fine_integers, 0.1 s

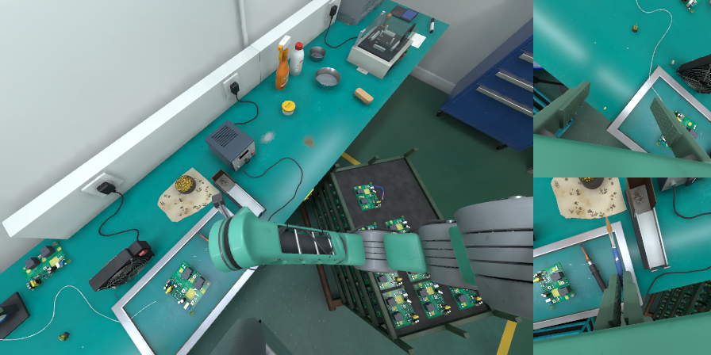R 351 -23 902, 31 -2 -95, -4 -100 1, 6. L 327 472 908, 38 18 -91, 44 -90 0, 104. Base. Camera 237 -42 1441, 24 -27 -93, -75 -66 0
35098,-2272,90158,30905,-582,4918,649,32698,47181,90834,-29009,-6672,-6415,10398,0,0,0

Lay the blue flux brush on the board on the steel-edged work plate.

34756,4605,90059,31039,-480,4948,0,32701,47208,90849,-29024,-6671,-6419,10397,2,-1,0
